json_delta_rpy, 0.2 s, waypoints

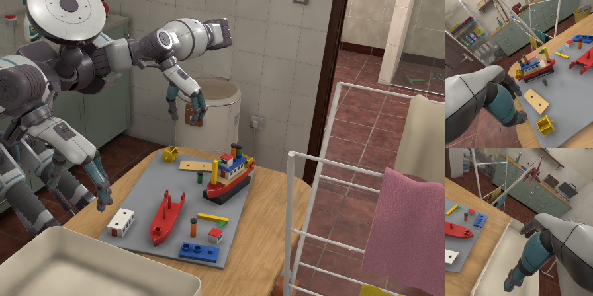R 665 -553 263, 0 0 -100, 100 0 0, 119, tips 21 -14 152, 30 130 154, 6 130 155. L 580 62 174, 0 0 -100, -100 -9 0, 42, tips 21 -27 153, 30 -89 155, 6 -89 154. Camera 1316 -1270 891, -36 80 -48, 90 44 7

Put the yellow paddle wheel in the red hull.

{"right": {"position": {"x": 0.5, "y": -0.1, "z": 0.5}}, "left": {"position": {"x": -22.8, "y": -12.9, "z": -29.0}, "rotation": {"roll": -0.2, "pitch": 0.2, "yaw": 0.7}, "grip": 0.36, "thumb": {"thumb_x": -0.2, "thumb_y": -0.1, "thumb_z": 0.0}, "index": {"index_x": 0.0, "index_y": -0.2, "index_z": 0.0}, "middle": {"middle_x": 0.0, "middle_y": -0.1, "middle_z": 0.0}}}
